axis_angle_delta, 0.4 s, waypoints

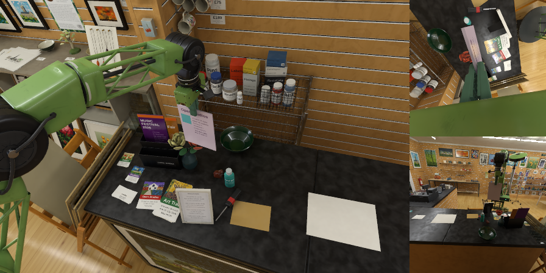R 925 -72 453, -2 0 -100, -99 -14 2, 3. Camera 465 -532 1077, 48 45 -75, 58 -81 -11

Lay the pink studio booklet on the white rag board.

position: -2.9 -16.6 0.0; rotation: -0.01 0.00 -1.00 11.9; gripper: 0.0
